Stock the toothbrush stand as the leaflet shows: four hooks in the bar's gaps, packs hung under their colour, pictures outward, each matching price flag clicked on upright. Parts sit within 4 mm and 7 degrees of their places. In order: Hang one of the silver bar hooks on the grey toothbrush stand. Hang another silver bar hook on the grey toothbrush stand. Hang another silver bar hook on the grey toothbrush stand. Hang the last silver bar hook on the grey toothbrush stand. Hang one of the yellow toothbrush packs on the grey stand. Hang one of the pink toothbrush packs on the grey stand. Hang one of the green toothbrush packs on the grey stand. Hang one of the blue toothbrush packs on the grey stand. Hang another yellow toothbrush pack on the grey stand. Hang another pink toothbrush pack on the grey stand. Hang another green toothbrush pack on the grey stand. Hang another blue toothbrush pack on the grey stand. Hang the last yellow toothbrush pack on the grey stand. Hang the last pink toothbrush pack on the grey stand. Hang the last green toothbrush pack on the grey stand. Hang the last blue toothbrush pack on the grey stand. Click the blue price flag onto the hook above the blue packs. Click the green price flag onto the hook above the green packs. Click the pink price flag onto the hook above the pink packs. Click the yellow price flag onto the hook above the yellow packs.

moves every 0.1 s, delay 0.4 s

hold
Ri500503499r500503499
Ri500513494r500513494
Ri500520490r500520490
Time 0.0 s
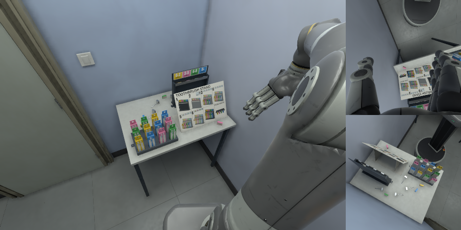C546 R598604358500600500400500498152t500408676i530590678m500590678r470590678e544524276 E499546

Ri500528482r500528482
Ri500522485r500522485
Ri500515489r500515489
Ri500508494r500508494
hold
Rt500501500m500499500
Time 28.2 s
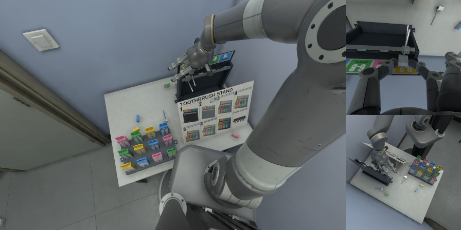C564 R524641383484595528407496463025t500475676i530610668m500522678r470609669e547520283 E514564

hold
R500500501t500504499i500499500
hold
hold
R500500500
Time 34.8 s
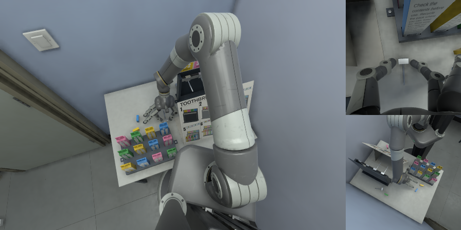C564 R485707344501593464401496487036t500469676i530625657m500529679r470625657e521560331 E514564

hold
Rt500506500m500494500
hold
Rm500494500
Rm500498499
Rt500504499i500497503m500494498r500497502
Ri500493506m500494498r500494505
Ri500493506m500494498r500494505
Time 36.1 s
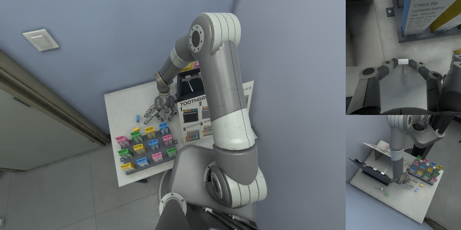C564 R485708344500593464401496487025t500475676i530620661m500522678r470620660e521560332 E514564

Ri500495503
R500494500
R500485500
R501473502500504499500
R501462505501510498500
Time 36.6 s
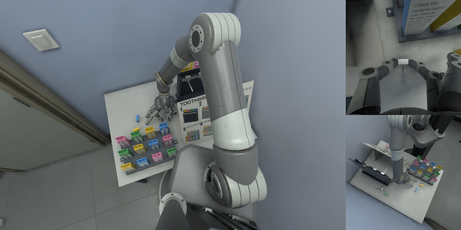C564 R485708344500593464401496487024t500475676i530613666m500522678r470611667e521560332 E514564

R504452511501518498500
R509443516500527500500
R514439519500531501500
R517439520500533501500
R517439520500534501500
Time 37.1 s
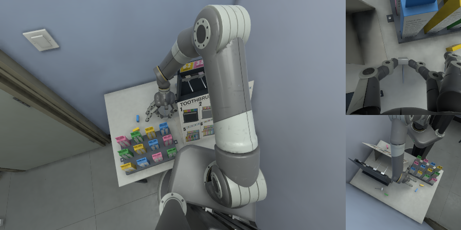C564 R485697345499594465400497495024t500475676i530608669m500522678r470608669e523552326 E514564

R519439520500535500500
R521442522500535500500
R522446526501534500500
R526456528501534500500
R530468525500535500500
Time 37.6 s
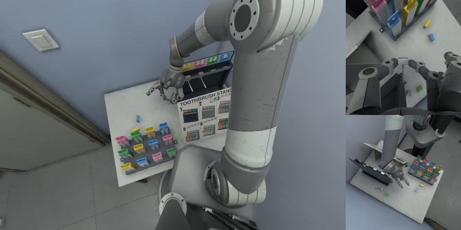C564 R492664356480594473414496550024t500475676i530608669m500522678r470608669e536532308 E514564

R534478521500537500500
R536485519500537500500
R536489516500537500500
R536491515501537499500
R536494514501537499500
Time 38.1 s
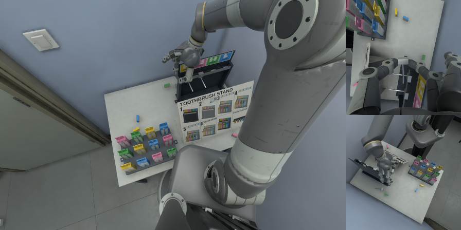C564 R505637370468594493464495593024t500475676i530608669m500522678r470608669e541523290 E514564

R535498513501537499500
R535503514500538499500
R535506515500538500500
R536510516501537499500
R537515518501537498500
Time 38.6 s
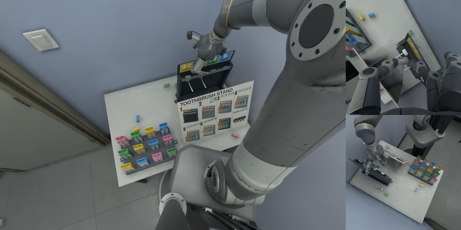C564 R525631380472595516535495593024t500475676i530608669m500522678r470608669e542520281 E514564

R532520519501531499500
R524525518500522500500
R516523514499513500500e494510524
R507515508
R501507502500501500500
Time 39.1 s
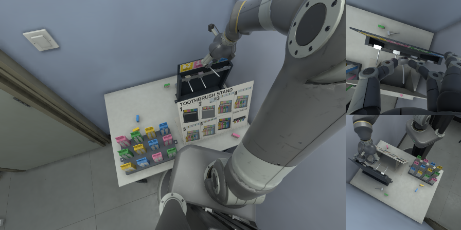C564 R546636389490595531589495546024t500475676i530608669m500522678r470608669e542520283 E514564

R500502500
hold
hold
hold
hold
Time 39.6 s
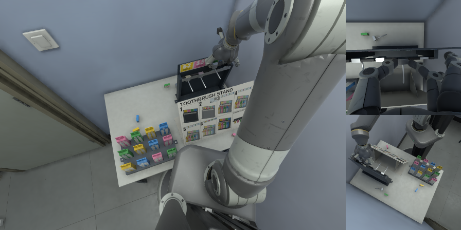C564 R553645395496595531597496525024t500475676i530608669m500522678r470608669e541524293 E514564

hold
R500503500498500499500
R500506500496500499500
R500507501497500500500
R501507501
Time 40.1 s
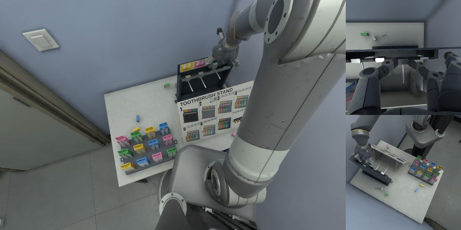C564 R553645395496595531597496525024t500475676i530608669m500522678r470608669e540524293 E514564

R500508499
R499507499
R500504500
hold
hold
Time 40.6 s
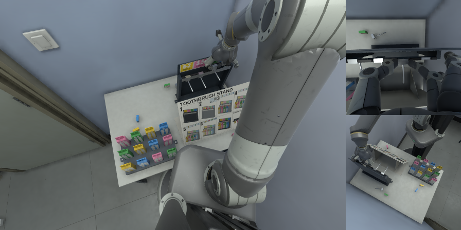C564 R553649395497596527597496525024t500475676i530608669m500522678r470608669e540526296 E514564

hold
Rt500502499m500498499
Rt500499500m500499500
Rt500498500m500501500
Rt500497500m500503500
Rt500496500m500504500
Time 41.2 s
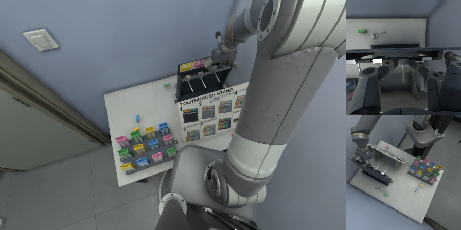C564 R553650395497596527597496525024t500475676i530608669m500522678r470608669e540526297 E514564

Rt500495500m500504500
Rt500495500
Rt500496500
Rt500497500
hold
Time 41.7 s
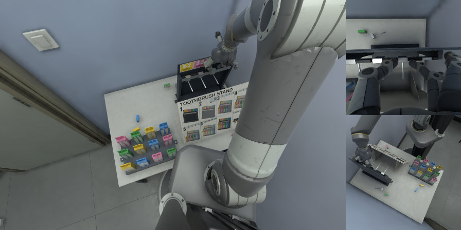C564 R553650395497596527597496525029t500473676i530608669m500525678r470608669e540526297 E514564

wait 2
R500493498t500505500i500517488m500495500r500516488
R501484496
R500477495t500505500m500495500r500514489
R497473496498499499500t500502500m500499500
R487468501496496498500t500503499i500499501m500495498r500499501
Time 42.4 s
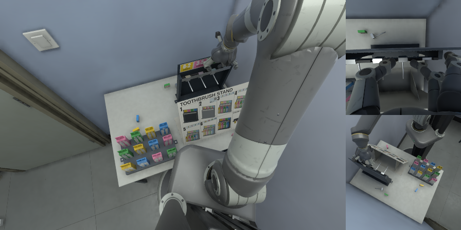C564 R553650395497596527597496525037t500468676i530608669m500528678r470608669e540526297 E514564

R475466507495494497500t500503500i500501499m500499500r500501499
R464471514494494496500t500502499i500499500m500496499r500499501
R457481520494494495500t500503499i500497503m500496499r500497503
R455496523494493495500t500501500i500501499m500501500r500501499
R456509522495493494500m500503501
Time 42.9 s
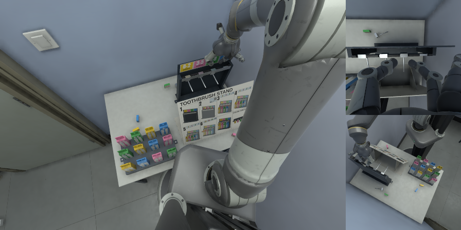C564 R551637393497597525596495527027t500473676i530624658m500523678r470624657e539523290 E514564

R456524516495491494500
R455536510495489493500r500503497
R457544505496488492500
R460548502497487492500
R463551500497486491500
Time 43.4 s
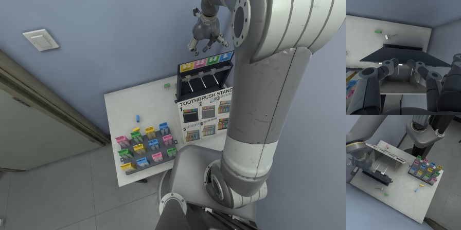C564 R529630403504599515591490540022t500475675i530623658m500521677r470622659e530528300 E514564

R468554499497486491500
R476557499498488491500
R487560499499490492500
R498558502500494495500
R505555504500499497500
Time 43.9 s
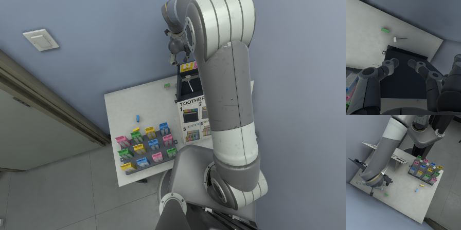C564 R506654406517598509577481561024t500475675i530624657m500522678r470622659e514542314 E514564

R507545506499501498500
R506533506499501499500
R504519504
R502509502500500501500
R501503501
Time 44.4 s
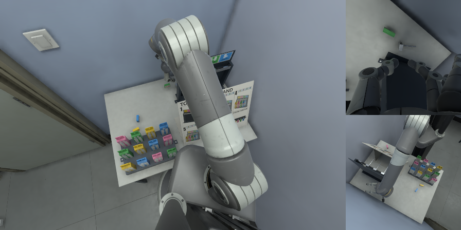C564 R501686406529595508564475572024t500475675i530624657m500522678r470622659e502561325 E514564

hold
R500500500
hold
hold
R500509501500499500500
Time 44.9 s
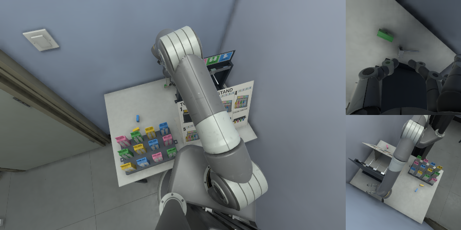C564 R502697408529595506565475572024t500475675i530624657m500522678r470622659e501569329 E514564

R500518502
R500521502500499500500
R500519501
R500516500500499500500
R501513500
R501508500
